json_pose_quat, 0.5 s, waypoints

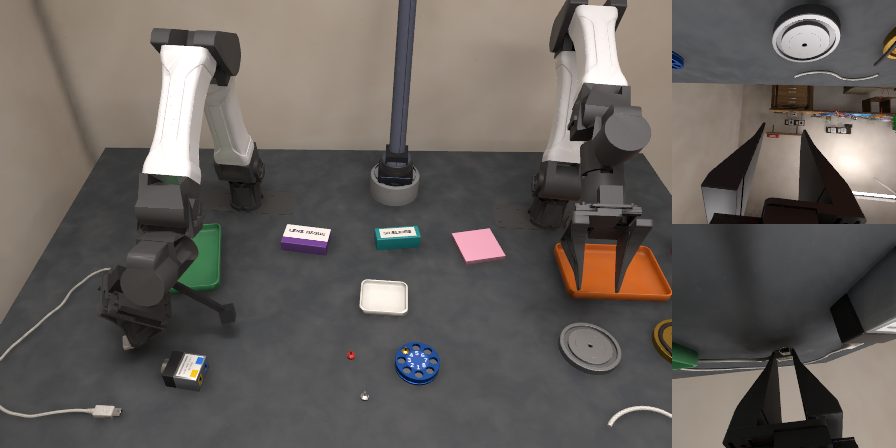R 427 -389 24, 25 -63 -74, 93 38 -1, 21. L 356 287 135, 86 -4 -50, 12 98 13, 47. Camera 918 -33 725, -74 -7 -67, -9 100 0
{"right": {"position": [0.427, -0.389, 0.024], "rotation": [0.296, 0.519, 0.775, -0.205], "gripper": 0.021}, "left": {"position": [0.356, 0.287, 0.135], "rotation": [0.497, 0.083, 0.863, 0.025], "gripper": 0.047}}

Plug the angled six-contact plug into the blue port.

{"right": {"position": [0.424, -0.361, 0.083], "rotation": [0.403, 0.290, 0.860, -0.120], "gripper": 0.011}, "left": {"position": [0.362, 0.196, 0.161], "rotation": [0.411, 0.155, 0.890, -0.118], "gripper": 0.034}}
